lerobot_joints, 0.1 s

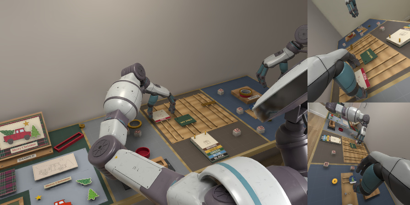R joints 125 74 -76 93 114 -74 -41, 729 -443 162, 0 0 -100, 51 86 0, 39, tips 22 28 153, 33 88 154, 9 88 154. L joints 109 24 -58 66 94 -82 -51, 896 50 46, 0 0 -100, -6 100 0, 90, tips 21 -2 154, 34 -113 155, 9 -113 155. Torso joints 276. Base. Camera -238 490 819, 81 -29 -51, -37 -93 -5
{"right_j1.pos": 125.1, "right_j2.pos": 73.5, "right_j3.pos": -75.9, "right_j4.pos": 92.7, "right_j5.pos": 114.0, "right_j6.pos": -74.1, "right_j7.pos": -40.9, "right_grip.pos": 33, "right_thumb_x.pos": 21.7, "right_thumb_y.pos": 28.4, "right_thumb_z.pos": 153.0, "right_index_x.pos": 33.5, "right_index_y.pos": 88.1, "right_index_z.pos": 154.4, "right_middle_x.pos": 8.7, "right_middle_y.pos": 88.0, "right_middle_z.pos": 154.3, "left_j1.pos": 109.4, "left_j2.pos": 23.9, "left_j3.pos": -57.9, "left_j4.pos": 65.5, "left_j5.pos": 93.7, "left_j6.pos": -82.2, "left_j7.pos": -50.9, "left_grip.pos": 76, "left_thumb_x.pos": 20.8, "left_thumb_y.pos": -2.5, "left_thumb_z.pos": 153.5, "left_index_x.pos": 33.8, "left_index_y.pos": -112.7, "left_index_z.pos": 155.1, "left_middle_x.pos": 9.5, "left_middle_y.pos": -113.2, "left_middle_z.pos": 154.6, "t1.pos": 276.2, "forward.pos": 0.0, "left.pos": 0.0, "turn_left.pos": 0.0}

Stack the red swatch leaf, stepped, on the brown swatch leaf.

{"right_j1.pos": 125.1, "right_j2.pos": 73.6, "right_j3.pos": -75.9, "right_j4.pos": 92.7, "right_j5.pos": 114.0, "right_j6.pos": -74.1, "right_j7.pos": -40.9, "right_grip.pos": 33, "right_thumb_x.pos": 21.8, "right_thumb_y.pos": 28.0, "right_thumb_z.pos": 153.1, "right_index_x.pos": 33.5, "right_index_y.pos": 88.4, "right_index_z.pos": 154.4, "right_middle_x.pos": 8.7, "right_middle_y.pos": 88.3, "right_middle_z.pos": 154.4, "left_j1.pos": 109.3, "left_j2.pos": 24.0, "left_j3.pos": -57.9, "left_j4.pos": 65.7, "left_j5.pos": 93.4, "left_j6.pos": -81.8, "left_j7.pos": -50.9, "left_grip.pos": 76, "left_thumb_x.pos": 20.9, "left_thumb_y.pos": -2.2, "left_thumb_z.pos": 153.5, "left_index_x.pos": 33.8, "left_index_y.pos": -112.7, "left_index_z.pos": 155.1, "left_middle_x.pos": 9.4, "left_middle_y.pos": -113.4, "left_middle_z.pos": 154.6, "t1.pos": 276.3, "forward.pos": 0.0, "left.pos": 0.0, "turn_left.pos": 0.0}
